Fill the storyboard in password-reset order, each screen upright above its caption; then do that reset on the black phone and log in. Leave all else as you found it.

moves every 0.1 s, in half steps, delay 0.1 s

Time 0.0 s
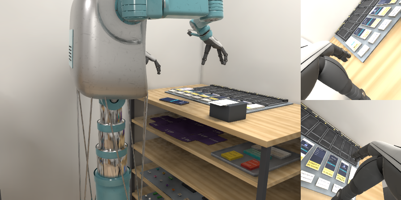C513 R582536611500600500594500534096t515488623i521606624m504606625e557478530 L501560688500600500406500466096t515512623i521394624m504394625e417536653

hold
Rm500498500
Ri498500500m500481499
Ri496500500m500456485
Ri495500500m501444462
Rm502457456
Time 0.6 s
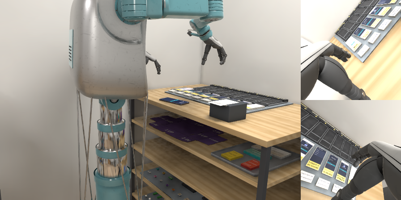C513 R582536611500600500594500534081t515488623i518606624m504563611e557478530 L501560688500600500406500466096t515512623i521394624m504394625e417536653

Ri498500500m502480467
Rm501495486
Rm501498493
Ri499499500m500500495
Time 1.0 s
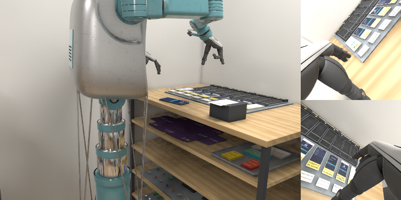C513 R582536611500600500594500534071t515488623i516605624m506543578e557478530 L501560688500600500406500466096t515512623i521394624m504394625e417536653

R500496498t500506501i499494501 L501500486
R500490494500502500500t500511501i500489501 L501502466500500498500
R499486486500504500500t500512501i500486501 L500506442
R499486480500506500500t500513500i500487500 L499510422502500496500
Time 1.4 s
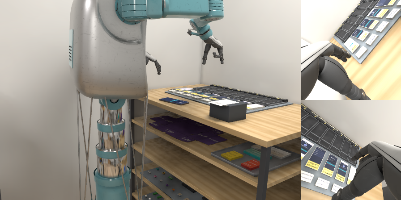C513 R581535610500600500595500533056t515497624i515594625m506544574e558477529 L501561681501600500406501466096t515512623i521394624m504394625e415537649

R497488474500506500500t500512500i500487500 L492520412502500494500
R497490468500506500500t500513500i500488500 L482534409502500492500
R497492464500508500500t500514500i500488500 L461548424502500492500
R498492460500508500500t500511500i500495500 L438556445502500492500
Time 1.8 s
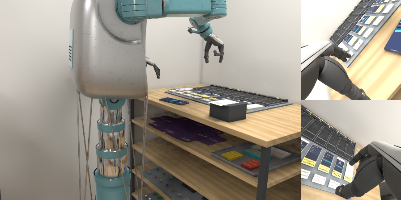C513 R581533604500600500596500528033t515512624i515579625m506544574e560475523 L498567664506600502406506466096t515512623i521394624m504394625e406540632

R496494456500510500500t500503500i500496500 L424556457502500494500
R496494454500510500500t500502500i500498500 L418550455502500496500
R496496452498510500500t500498500i500499500e507488464 L420546447e425430423
R496498452498510502500t501508499i501491499m500500499e505488464 L426546437500500498500e433422435
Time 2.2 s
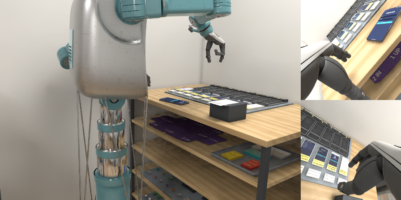C513 R580531594501600500598499521027t515517624i515575625m506543574e562474516 L481578654509600504406510466096t515512623i521394624m504394625e390529613

R496498454500510502500t500502500i500499500m500500501 L435550431500500496500
R498498456500508500500t500508499i500493499m500500499 L443556430500500496500
R498498460500508500500t499498500i499504500m500500501 L449564436502500496500
R497498466498508500500 L452576446
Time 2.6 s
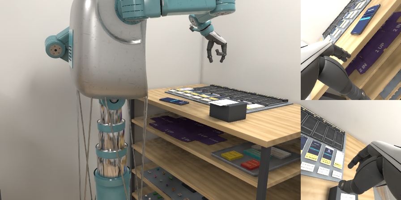C513 R580531585500600501599500515019t515523624i515570625m506543574e563473508 L469590640512599505407513466096t515512623i521394624m504394625e382516601

R497498470498506500500 L456586460500500498500
R497500474500506500500 L459594470
R499500476 L467598477
R499500482500504500500 L473600477
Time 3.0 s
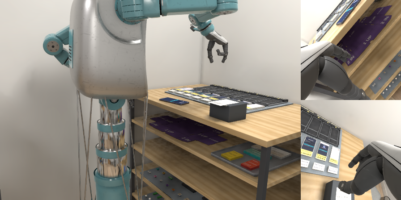C513 R579531579500600500599500511024t515519624i515574625m506543575e563473504 L460609632513599505407514466096t515512623i521394624m504394625e382517603

R498500488 L481600479
L487602479
L493598480
L497592480
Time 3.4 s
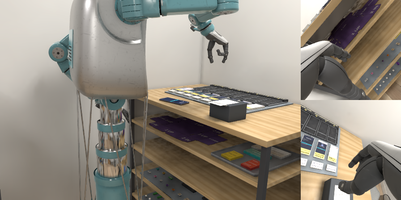C513 R579531577501600500600499510024t515519624i515574625m506543575e563473502 L457630628513599505407514466096t515512623i521394624m504394625e389527608

L501576484
L502558488
L502536492
L500516496
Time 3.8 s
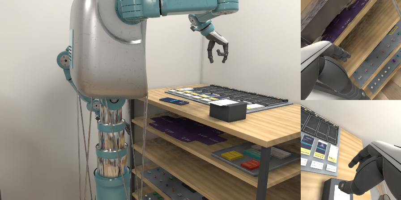C513 R579531577500600500600500510024t515519624i515574625m506543575e563473502 L458643625513599505407514466096t515512623i521394624m504394625e396535611

hold
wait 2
B501500503
B502501511
B503502521
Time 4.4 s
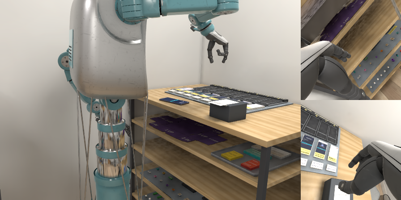C513 R579531578500600500599499510024t515519624i515574625m506543575e564473504 L457643625513599505407514465096t515512623i521394624m504394625e396535610

B505503532
R500500500 B507503542
B509504551
B510505558
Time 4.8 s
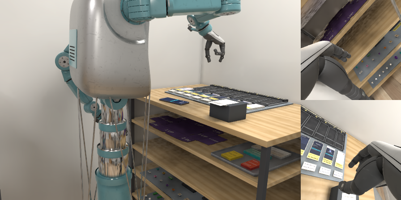C513 R577531593500600500598500521024t515519624i515574625m506543575e572473520 L452643627512599506411514456096t515512623i521394624m504394625e392535605

B511506565
B512506571
B513506575
B513507578
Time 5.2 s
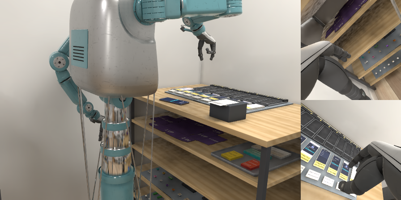C513 R570531621500600500591500540024t515519624i515574625m506543575e580473549 L440643628511599508422514439096t515512623i521394624m504394625e386535594

B514507579
B514507579
B513507577
B512506574
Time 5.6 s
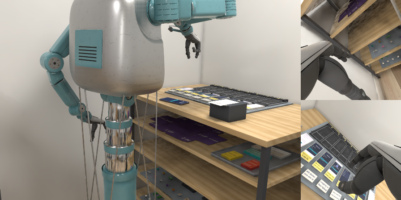C513 R555531651500600500579500561024t515519624i515574625m506543575e581473584 L427643627508599511439514422096t515512623i521394624m504394625e383535581

R500500500500500500500 B511506569
R500500500 B511505563
B510505556
B508504548
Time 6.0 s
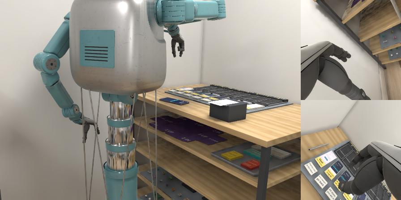C513 R537531674500600500565500576024t515519624i515574625m506543575e577473611 L416643624506599512456514411096t515512623i521394624m504394625e382535570

B506503538
B505502528
B503502518
B501501508
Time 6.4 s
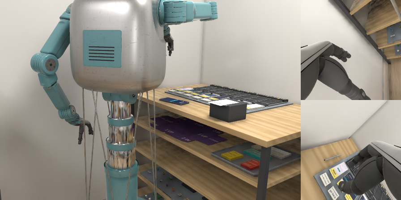C513 R525531683500600500557500582024t515519624i515574625m506543575e572473624 L411643621505599513466514407096t515512623i521394624m504394625e383535565

hold
hold
hold
hold
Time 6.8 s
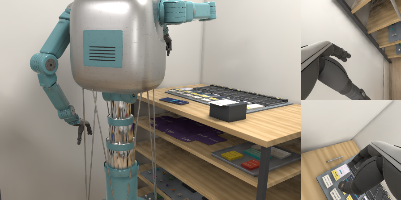C513 R525531684500600500556500583024t515519624i515574625m506543575e572473624 L411643621505599513467514407096t515512623i521394624m504394625e383535565

hold
hold
hold
R500504500e502512500 L500504500
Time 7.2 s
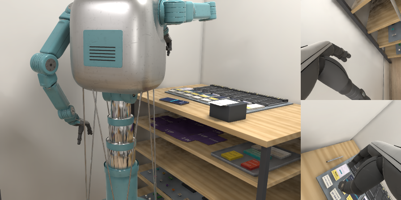C513 R525531684500600500556500583024t515519624i515574625m506543575e572473624 L411643621505599513467514407096t515512623i521394624m504394625e383535565

R500514500e504548502 L500514500e504512500
R500530500e506584504 L500528500e506526500
R502546502e504604504 L500542500e506538502
R502556502e502610504 L500552500e508548508
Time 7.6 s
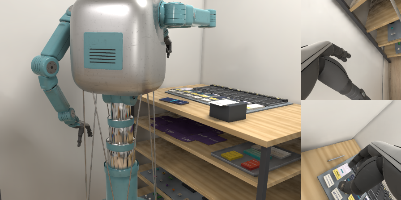C513 R525537684500600500556500583024t515519624i515574625m506543575e573488625 L410649621505599513467514407096t515512623i521394624m504394625e384540565

R500554502e500600504 L500552498e508546508
R500548500500500500500e498588506 L500548498e506542508
R500542500e498580506 L500544500e504540504
R500542500e498580506 L500542500e504540504
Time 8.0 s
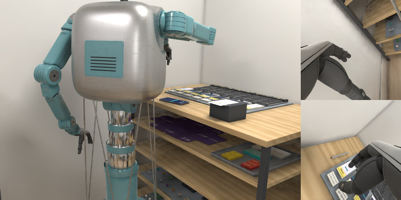C513 R525547684500600500556500583024t515519624i515574625m506543575e573507626 L410659620505599513467514407096t515512623i521394624m504394625e385550567

R500542500e496580506 L500542500e504538504
R498542500e494580506 L500540500e504538504
R498540498e492584508 L500540502e506538504
R500532498e488584508 L500534502e504534498
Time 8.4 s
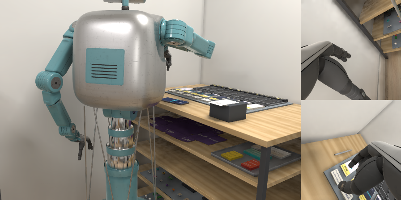C513 R525556684500600500556500583024t515519624i515574625m506543575e572524627 L410668621505599513467514407096t515512623i521394624m504394625e386558568

R500518500e484572507 L500520502e502522496
R500504500e486544503
L500500500
hold
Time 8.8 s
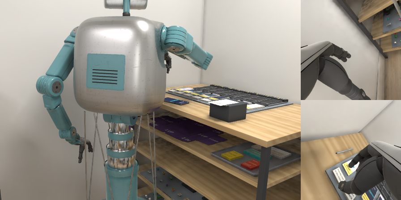C513 R525558684500600500556500583024t515519624i515574625m506543575e570535628 L410670621505599513467514407096t515512623i521394624m504394625e386561567

hold
hold
hold
R498500500e512472502
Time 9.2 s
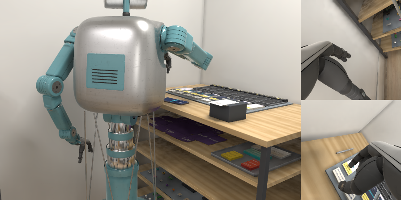C513 R525558684500600500556500583024t515519624i515574625m506543575e570535628 L411670621505599513467514407096t515512623i521394624m504394625e386561567

Re524444505
Re526430507
Re522426507
Re518424505
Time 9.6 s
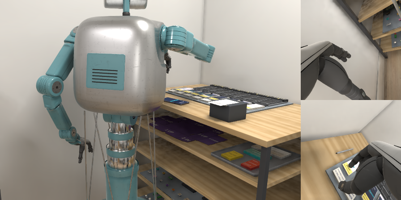C513 R524558684500600500556500583024t515519624i515574625m506543575e574521629 L411670621505599513467514407096t515512623i521394624m504394625e386561567

Re514424503
Re508424502
Re502424502
R502500500e500446500
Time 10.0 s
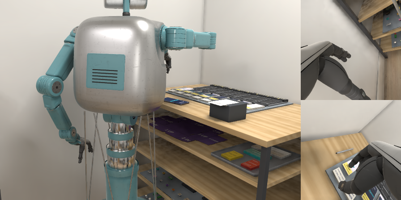C513 R524558684500600500556500583024t515519624i515574625m506543575e576506630 L411670621505599513467514407096t515512623i521394624m504394625e386561567

Re498476500
hold
hold
hold
R515506487500504500500
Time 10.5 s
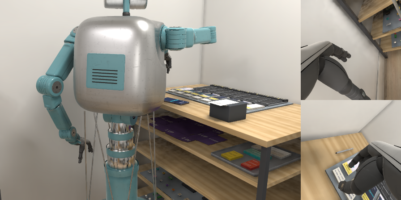C513 R525558684500600500556500583024t515519624i515574625m506543575e576502630 L410670621505599513467514407096t515512623i521394624m504394625e386561567

R531514471500508500500
R548522456500514500500
R558528444500518500500
R567532437500520500500e548514448
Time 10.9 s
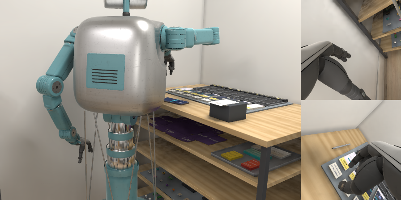C513 R532561677500600500562500578024t515519624i515574625m506543575e583505623 L411670621505599513467514407096t515512623i521394624m504394625e386561567

R573534433500520500500e548512440
R575536431500522500500e551516432
R575536431500522500500e547518428
R575536431498522500500
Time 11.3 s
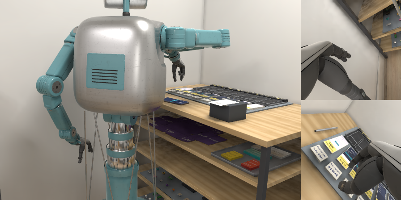C513 R547568663500600501573500568024t515519624i515574625m506543575e593508609 L410670621505599513467514407096t515512623i521394624m504394625e386561567

R573536431498522500500
R569536437500520500500
R560536444500516498500
R544534460498512498500
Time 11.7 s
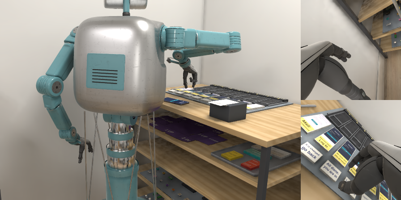C513 R562576650500600501582500557024t515519624i515574625m506543575e601512592 L410670621505599513467514407096t515512623i521394624m504394625e386561567

R527530475498508500500
R512520488500504500500
R504508496
hold
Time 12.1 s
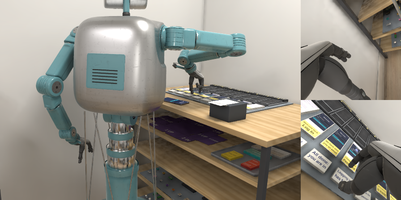C513 R567581645500600500585500553024t515519624i515574625m506543575e602514588 L410670621505599513467514407096t515512623i521394624m504394625e386561567

hold
R504506494500502500500
R506514488500504500500e502498494
R506518488
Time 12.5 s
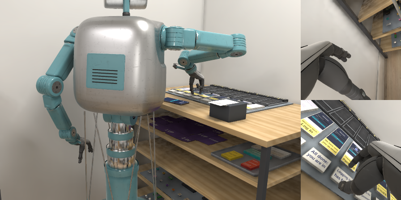C513 R568582644500600500586500551024t515519624i515574625m506543575e602514587 L410670621505599513467514407096t515512623i521394624m504394625e386561567

R502518496
R500522500
R500522500t500503500i500499500
R500516500t500505500i500496500
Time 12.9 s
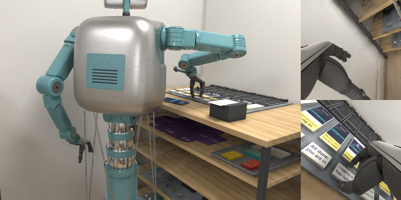C513 R568587643500600500586500551024t515519624i515574625m506543575e601516588 L410670621505599513467514407096t515512623i521394624m504394625e386561567

hold
Rt500504500i500496500
R500502500t500503500i500496500
Rt500500501i500499500
Rt500502500i500498500m500500499
Rt501506499i501494499m500500497
Rt501509498i501491498
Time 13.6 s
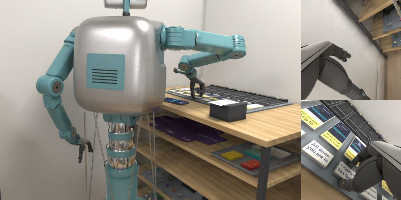C513 R568588643500600500586500551017t515525624i515570625m506543573e601516588 L410670621505599513467514407096t515512623i521394624m504394625e386561567

Rm500500497
R500492500t501510498i501490498m500500497
R502478502m500500497
R503464516m500500497
R506458538m500500497
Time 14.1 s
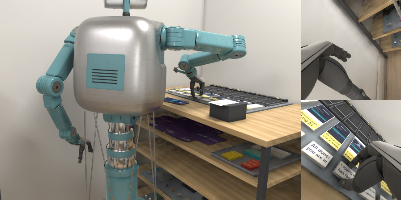C513 R568585643500600500586500551016t515525624i515569625m506543569e602514588 L411670621505599513467514407096t515512623i521394624m504394625e386561567

R513462565498500496500
R519472587498498494500m500500497e486480555
R520482597498498492500e479484565
R520488601498498492500m500500497e473490569
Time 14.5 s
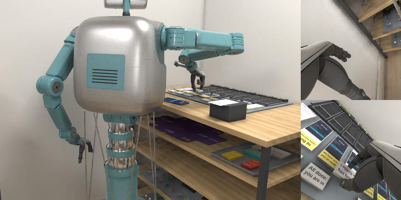C513 R571578658503600499586498552016t515525624i515569625m506544566e599511598 L410670621505599513467514407096t515512623i521394624m504394625e386561567

R520492601498498492500e471494565
R520496603498498492500e467498565
R520498603498498492500m500501499e461500567
R520498603498498492500e457502564
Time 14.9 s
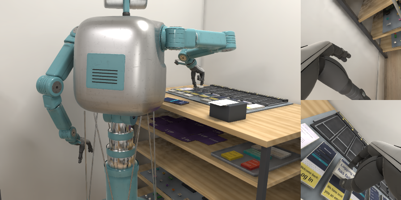C513 R576577679508600497585494553016t515525624i515569625m506544564e592510612 L410670621505599513467514407096t515512623i521394624m504394625e386561567

R522500603500498492500e453504562
R522504601500496492500e445508564
R520508595498498492500
R517512587500498494500
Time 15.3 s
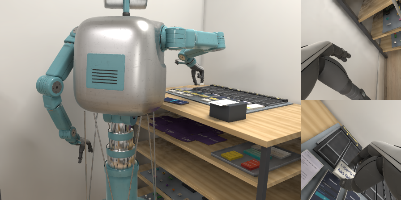C513 R580577700514599496584491554017t515525624i515569625m506544563e580512626 L410670621505599513467514407096t515512623i521394624m504394625e386561567

R513524567
R510532540
R505530518
R502516506
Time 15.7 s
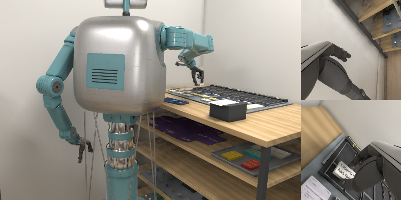C513 R583581712515599495583490555017t515525624i515569625m506544563e571516632 L411670621505599513467514407096t515512623i521394624m504394625e386561567

hold
hold
R500510498500498498500
R500516498502498496500
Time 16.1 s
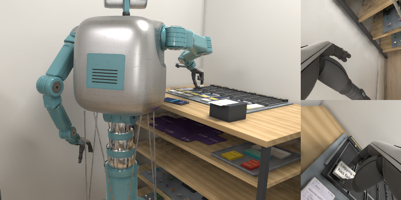C513 R583583713516599496583489555017t515525624i515569625m506544563e571517632 L410670621505599513467514407096t515512623i521394624m504394625e386561567

R500514500502498498500
R500506500
R494502502
R490502502t501508499i501493499
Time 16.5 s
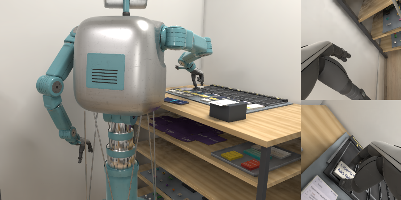C513 R583585713517599497582488556017t515525624i515569625m506544563e571518632 L410670621505599513467514407096t515512623i521394624m504394625e386561567

R494502502498500510500t500502500i500498500
R502500502497502518500t500499500i500501500
Rt500498500
R502500502500500506500t500498500i500501500
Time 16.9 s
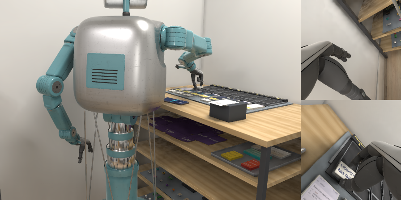C513 R582585713509599496583495555018t515524625i515571625m506544563e571518632 L411670621505599513467514407096t515512623i521394624m504394625e386561567

R500500500t500498500i500502500
R500500498500500500500t501494500i500505500m500500502
Rm500499506
Rm500498507
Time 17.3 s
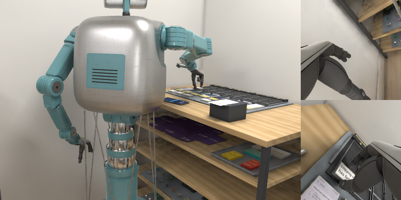C513 R581585713508600496583496555024t515520625i515574625m506544564e571518632 L410670621505599513467514407096t515512623i521394624m504394625e386561567

Rm500499507
R502490496m500500505
R502472488m500501504e520476489
R505462466502500502500
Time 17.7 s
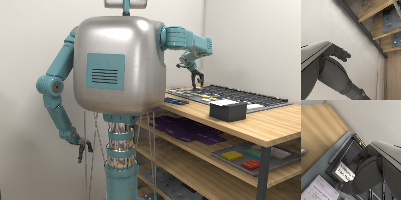C513 R582584712508600496583495555027t515517625i515576625m506543572e573516631 L410670621505599513467514407096t515512623i521394624m504394625e386561567

R511466434504500504500 L500500500
R516478409506500506500
R516486395508500506500
R516492389508502506500t500503500i500498500e572486399
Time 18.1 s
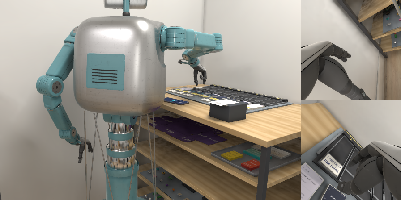C513 R584578698506600499583496555027t515517625i515576625m506544574e589512615 L411670621505599513467514407096t515512623i521394624m504394625e386561567

R517496387508502508500t500507499i500494499m500500499e562488394
R517498387506500508500t500502500i500499500m500500501e552492390
R517500387506500508500e543496386
R517500387506500506500m500500501
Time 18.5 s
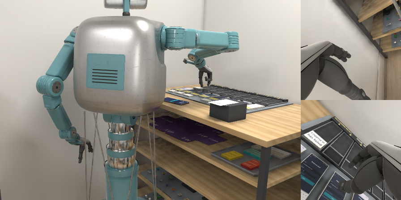C513 R587576675501600505584496555022t515521624i515573625m506544574e601510593 L411670621505599513467514407096t515512623i521394624m504394625e386561567

R517502387508500506500
R516502389508500506500
R518502389506500508500i500499500
R518502389506500508500
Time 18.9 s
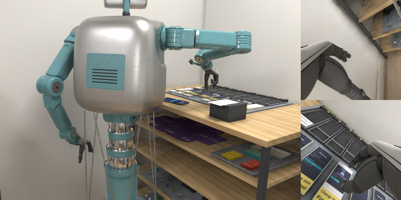C513 R591577652496599511584497554024t515520625i515575625m506544574e604510566 L411670621505599513467514407096t515512623i521394624m504394625e386561567

R519502387508500506500
R521504387508500506500
R522504389506502506500e444484360
R524504391506502506500e427486369
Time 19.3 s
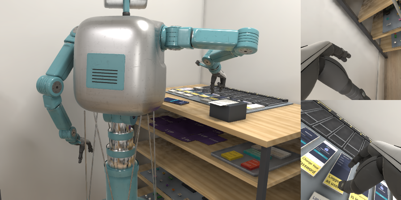C513 R595577628492598517584498554024t515520625i515574625m506544574e595507536 L411670621505599513467514407096t515512623i521394624m504394625e386561567

R522506391508500508500e413480374
R518506391508500506500
R510506398506500506500
R503512416504500504500
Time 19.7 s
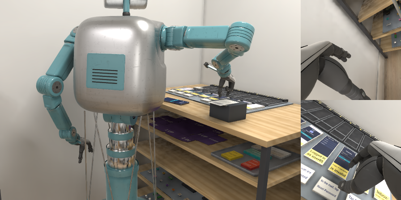C513 R599578606487597522584499554024t515520625i515574625m506544574e577501513 L410670621505599513467514407096t515512623i521394624m504394625e386561567

R502518440
R501516464502500502500
R503508484
hold
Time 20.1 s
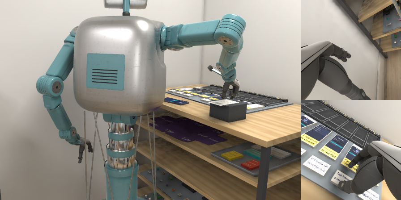C513 R599581595485596524584500554024t515520625i515574625m506544574e571498509 L411670621505599513467514407096t515512623i521394624m504394625e386561567

R500500502
hold
R500504502
R500516500500502500500
